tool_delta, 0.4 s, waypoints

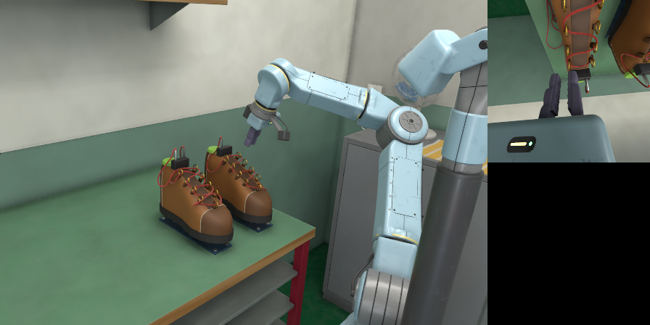R 32 344 1069, -32 93 21, -56 0 -83, 13. Base. Camera 563, 2 36 93, 100 -5 0

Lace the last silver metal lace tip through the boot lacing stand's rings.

R603461532490484477500 B500500500
